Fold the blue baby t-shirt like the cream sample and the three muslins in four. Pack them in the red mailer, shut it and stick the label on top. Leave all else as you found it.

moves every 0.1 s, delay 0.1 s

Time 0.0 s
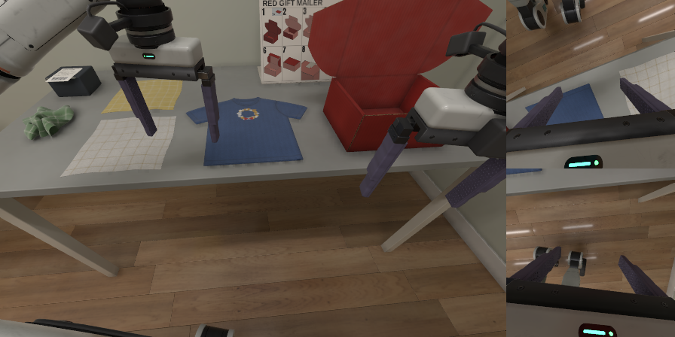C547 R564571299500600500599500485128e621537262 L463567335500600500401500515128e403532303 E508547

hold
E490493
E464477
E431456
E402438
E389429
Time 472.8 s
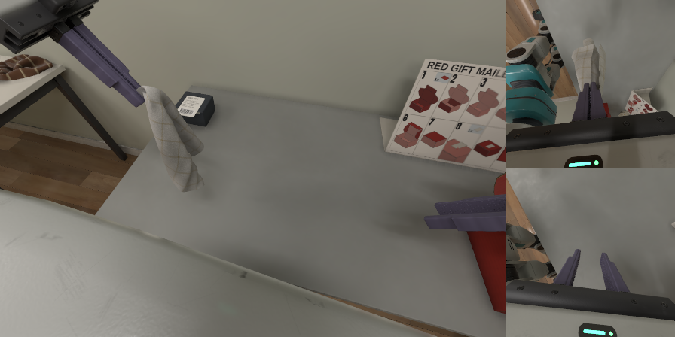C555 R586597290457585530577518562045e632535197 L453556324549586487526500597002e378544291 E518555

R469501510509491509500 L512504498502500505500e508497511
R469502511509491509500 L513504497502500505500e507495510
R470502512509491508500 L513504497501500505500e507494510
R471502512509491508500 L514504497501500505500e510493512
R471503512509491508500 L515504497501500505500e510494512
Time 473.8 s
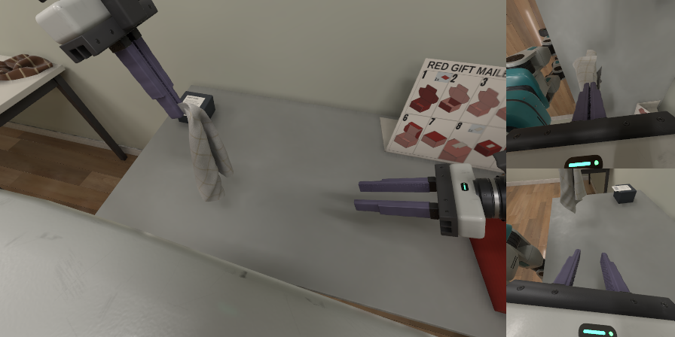C555 R555600302424557532547512588045e632541212 L468561321532594492526500597002e388539303 E518555

R471505514509492508500 L519506496501500505500e517493514
R471505514509492508500 L519506496502500505500e519492514
R471506514509491508500e488530523 L519506496502500505500e518490513
R474506513508492508500e485535520 L518505497501500504500e519492512
R484504508505495505500e489524511 L512503498
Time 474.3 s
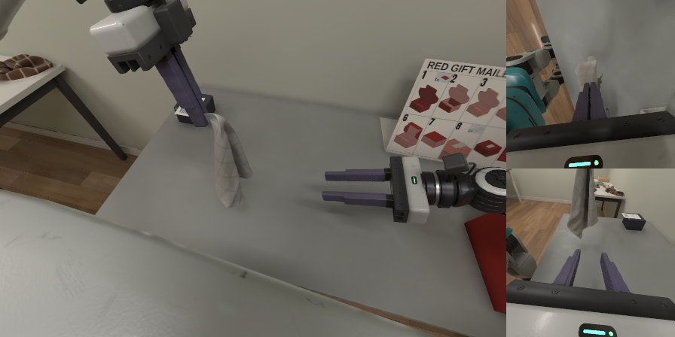C555 R539603310412539526530503595045e627553227 L478564319522597494526500597002e398534311 E518555

hold
L500500499500500500500
hold
R500500500
hold
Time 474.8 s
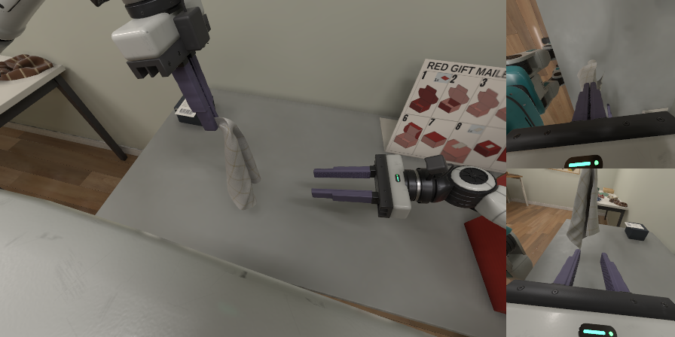C555 R535604312409534524525500597045e625560229 L481565318520598495526500597002e401533313 E518555

hold
hold
hold
hold
hold
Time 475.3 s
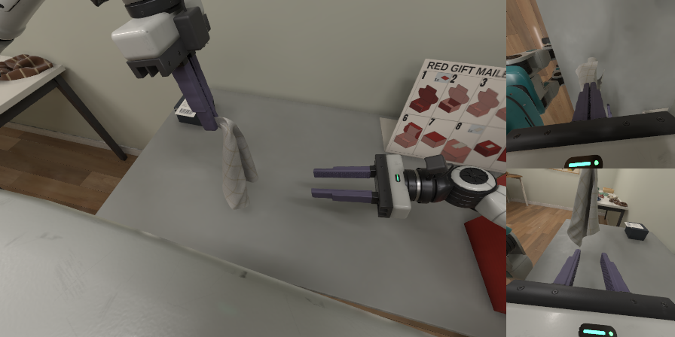C555 R535604312409534524525500597045e625560229 L481565318520598495526500597002e401533313 E518555

hold
hold
hold
hold
hold
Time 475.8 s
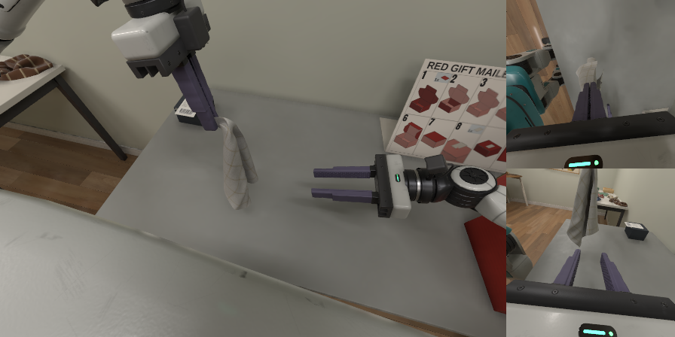C555 R535604312409534524525500597045e625560229 L481565318520598495526500597002e401533313 E518555

hold
hold
hold
hold
hold
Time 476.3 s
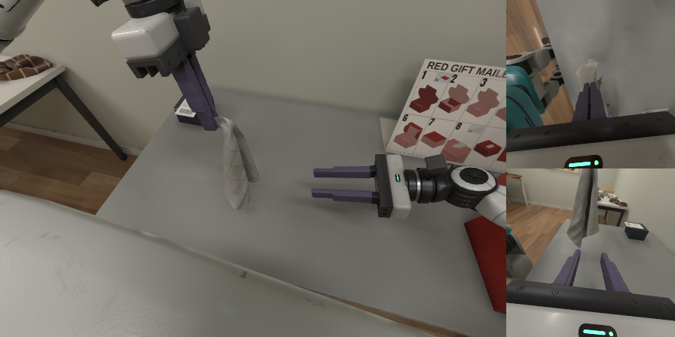C555 R535604312409534524525500597045e625560229 L481565318520598495526500597002e401533313 E518555

hold
hold
hold
hold
hold
